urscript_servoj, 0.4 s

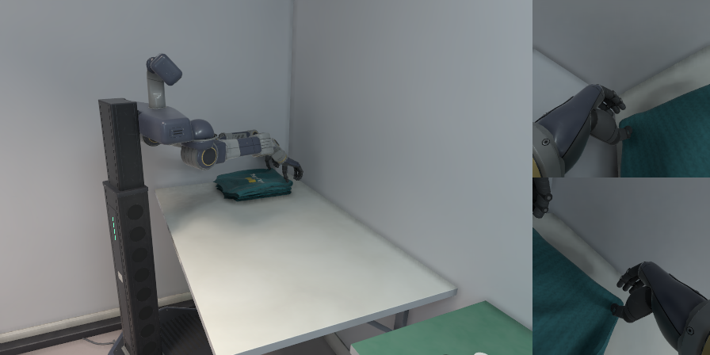R joints -9 85 -111 30 65 -49 65, 741 4 880, 12 -2 -99, 98 -13 13, 35, tips 15 22 124, 21 71 125, 4 72 125, -13 72 121, -28 74 109. L joints 1 75 30 13 -14 -44 -22, 803 220 881, 13 -1 -99, -98 14 -13, 35, tips 15 -22 124, 21 -72 125, 4 -72 126, -12 -72 121, -27 -74 109. Torso joints 551. Base. Camera -555 -1341 1524, 61 73 -32, 77 -64 1
servoj([-0.1514, 1.4890, -1.9365, 0.5187, 1.1366, -0.8540, 1.1389]) # right
rq_move(163) # right
set_thumb([0.015, 0.022, 0.124]) # right
set_index([0.021, 0.071, 0.125]) # right
set_middle([0.004, 0.072, 0.125]) # right
set_ring([-0.013, 0.072, 0.121]) # right
set_little([-0.028, 0.074, 0.109]) # right
servoj([0.0184, 1.3126, 0.5246, 0.2183, -0.2420, -0.7604, -0.3899]) # left
rq_move(163) # left
set_thumb([0.015, -0.022, 0.124]) # left
set_index([0.021, -0.072, 0.125]) # left
set_middle([0.004, -0.072, 0.126]) # left
set_ring([-0.012, -0.072, 0.121]) # left
set_little([-0.027, -0.074, 0.109]) # left
set_torso([0.551])
set_base([0.000, 0.000, 0.0000])

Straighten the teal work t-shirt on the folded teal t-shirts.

servoj([-0.1374, 1.5025, -1.9762, 0.5471, 1.0467, -0.8076, 1.2407]) # right
rq_move(162) # right
set_index([0.021, 0.072, 0.125]) # right
set_ring([-0.012, 0.072, 0.121]) # right
servoj([0.0042, 1.2970, 0.5458, 0.2473, -0.2021, -0.6810, -0.4332]) # left
set_thumb([0.015, -0.023, 0.124]) # left
set_middle([0.004, -0.072, 0.125]) # left
set_ring([-0.013, -0.071, 0.122]) # left
set_little([-0.027, -0.073, 0.109]) # left
set_base([0.000, 0.000, -0.0001])
